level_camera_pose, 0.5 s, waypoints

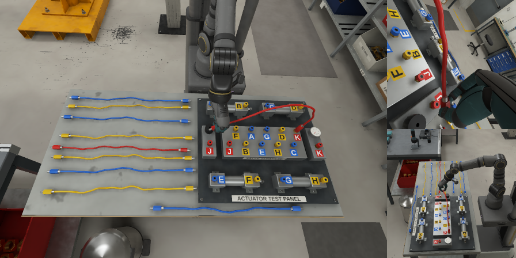R 102 529 272, -14 99 8, 22 11 -97, 2, tips 13 28 104, 13 49 105, 5 38 53. Base. Camera 1482, 5 89 44, 100 -5 0
R525632318486599508522511403002t500500500i500500500m500500500 B500500500

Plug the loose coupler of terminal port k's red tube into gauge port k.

R579626313516596523548512413000t503524488i505476488m500499501
